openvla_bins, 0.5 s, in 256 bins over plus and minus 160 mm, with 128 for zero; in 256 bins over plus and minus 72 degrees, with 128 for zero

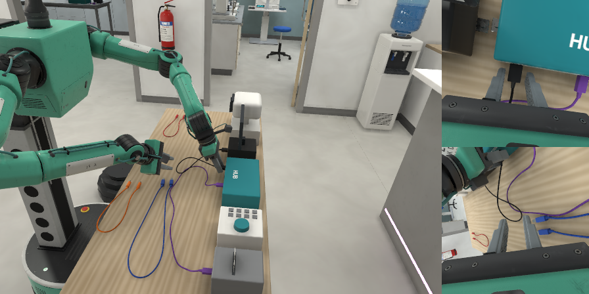R -184 58 1102, 44 25 87, -9 97 -23, 25. L -3 79 1233, 37 81 45, -8 51 -86, 33. Base. Camera 1573, 4 -85 -52

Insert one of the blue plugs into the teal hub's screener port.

127 131 123 128 128 128 57 116 108 117 128 124 127 76 128 128 128
